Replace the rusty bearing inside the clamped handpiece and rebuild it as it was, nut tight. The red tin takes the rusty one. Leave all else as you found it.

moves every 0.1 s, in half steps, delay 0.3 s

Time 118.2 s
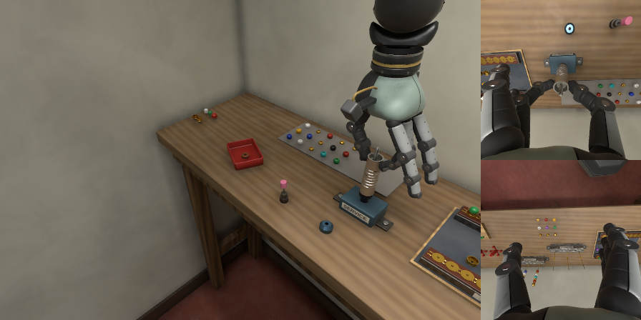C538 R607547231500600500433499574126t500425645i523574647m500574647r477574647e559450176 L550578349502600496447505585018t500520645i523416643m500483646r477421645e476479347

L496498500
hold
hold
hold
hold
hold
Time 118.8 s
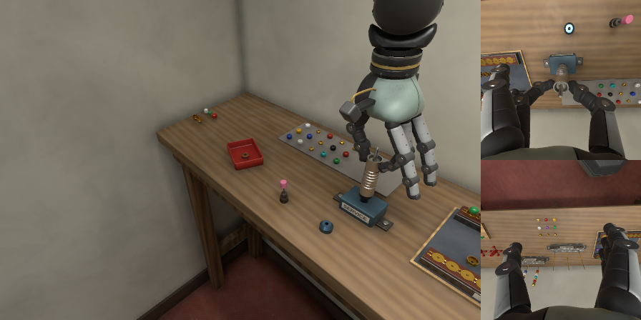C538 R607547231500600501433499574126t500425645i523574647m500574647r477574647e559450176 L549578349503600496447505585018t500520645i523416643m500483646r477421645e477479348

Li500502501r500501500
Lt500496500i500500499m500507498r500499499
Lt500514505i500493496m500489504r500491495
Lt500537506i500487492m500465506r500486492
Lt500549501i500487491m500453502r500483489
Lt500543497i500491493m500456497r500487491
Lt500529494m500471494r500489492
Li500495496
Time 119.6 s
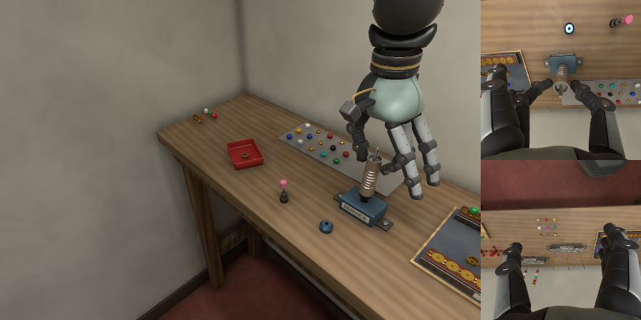C538 R607547231500600500433499574126t500425645i523574647m500574647r477574647e559450176 L549578349502600496447505585040t500530649i523410639m500473650r477414641e477479348

Lt500508497i500495496r500496496
Lt500503498i500493494m500499499
L496492500t500498499m500504500r500499499
L496482498t500494499i500497497m500508500
L496464498t500491499m500510500
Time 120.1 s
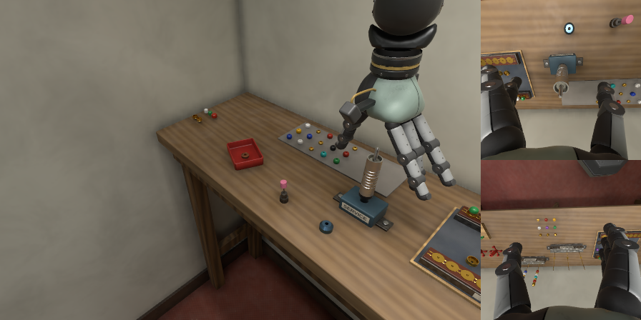C538 R607547231500600500433499574126t500425645i523574647m500574647r477574647e559450176 L549578349502600496447505585126t500574646i523402634m500427647r477398630e476479348

L498444500t500490500m500510500
L498422500t500491500m500510500
L496412498t500492500m500511500
L483446492500498500500t500493500m500511500
L464504484502492502500t500494500m500511500
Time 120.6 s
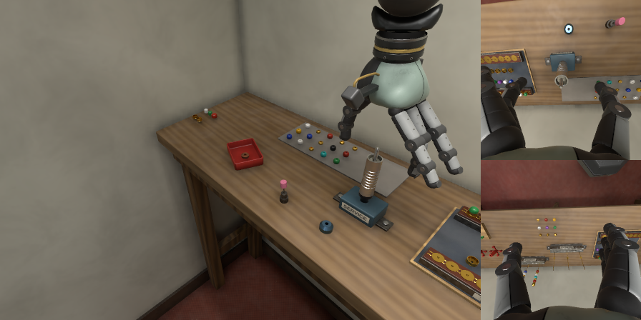C538 R607547231500600500433499574126t500425645i523574647m500574647r477574647e559450176 L549573349503600496447505585112t500567645i523398630m500437647r477397629e475475347

L451552479502488502500t500493499m500511496
L447574478500488500500t500493499m500511492e480530535
L447582478500488500500t500492499m500511488
L449582478500486502500t500491498m500510487
L453584475500488502500t500491495m500510491
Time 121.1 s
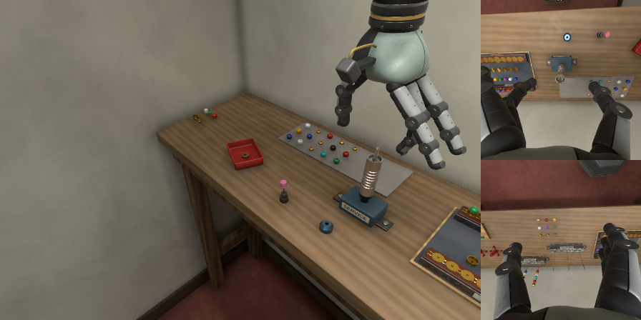C538 R607547231500600501433499574126t500425645i523574647m500574647r477574647e559450176 L545563347502600498444503583086t500556646i523397629m500452647r477397629e470470351

L460584480502490500500t500490492m500509495
L473578489t500491490m500503499
L487570495500498500500t500490488m500504500
L496550498t500490491e517530490
L498532500t500491495
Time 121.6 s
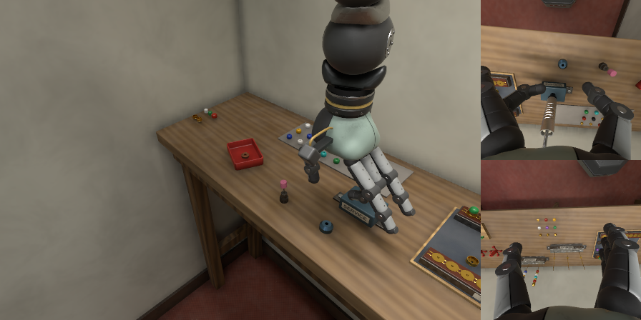C538 R607547231500600501433499574126t500425645i523574647m500574647r477574647e559450176 L531588340501600499434502575054t500543641i523397629m500471631r477397629e466482358

L498514500t500498501m500502499
Lt500503504i500502502m500505498r500503502
Lt500505501i500499500m500500499r500501500
Lt500500498m500499500r500499499
Lt500498497m500498501
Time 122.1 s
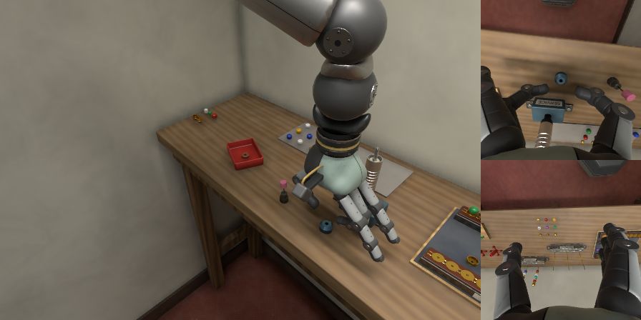C538 R607547231500600500433499574126t500425645i523574647m500574647r477574647e559450176 L530601339501600499433502575036t500529629i523397629m500475631r477397629e468489358

hold
Lt500497500
L498502500t500497500i500499499m500501500
L498510500t500497500m500499500
L498520500t500497500
L500530500m500499500
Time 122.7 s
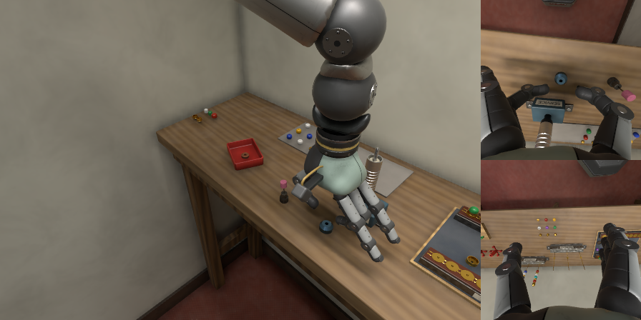C538 R607547231500600500433499574126t500425645i523574647m500574647r477574647e559450176 L530601340501600499434502575037t500530629i523398630m500475630r477397629e468489358

L500534498
L498526498
L498514500
L498508500
L496506500
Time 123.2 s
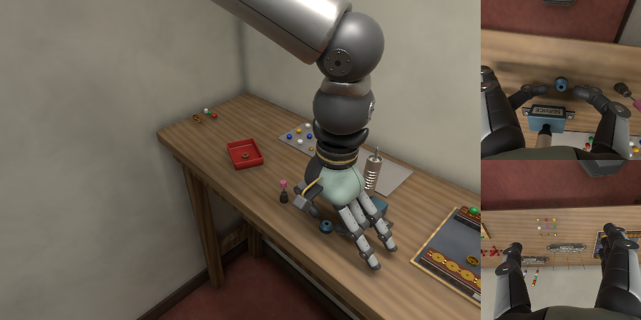C538 R607547231500600500433499574126t500425645i523574647m500574647r477574647e559450176 L531607340501600499433502575034t500527629i523399630m500475630r477397629e470494357

L496502500
hold
hold
Lt500499500m500502500
Lt500496500m500505500
hold
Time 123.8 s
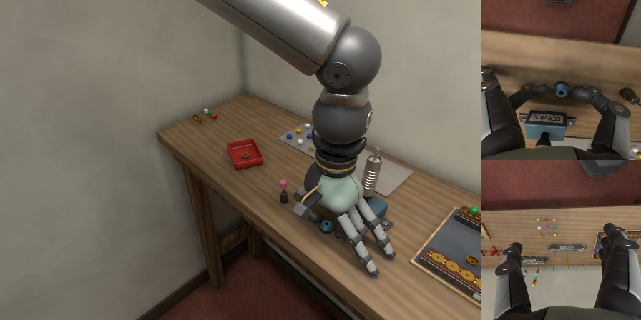C538 R607547231500600501433499574126t500425645i523574647m500574647r477574647e559450176 L531610340501600499434502575034t500526629i523399630m500475630r477397629e470496357

Lm500505500
Lt500497500m500505500
Lm500505500
Lt500497500m500505500
Lt500497500m500502500
Lt500500499i500499499m500502499r500501501
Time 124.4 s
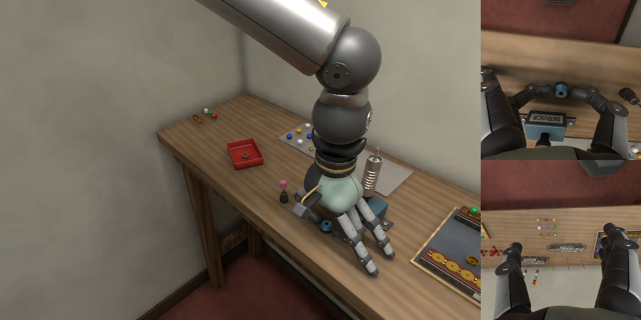C538 R607547231500600500433499574126t500425645i523574647m500574647r477574647e559450176 L531610340501600499434502575024t500523628i523399630m500481630r477397629e470496357

Lt500498499i500502502m500505497r500505504
Li500506505m500506497r500506505
L498500500t500496499i500508506m500507497r500506505
Li500508506m500506498r500506505
Lr500506505
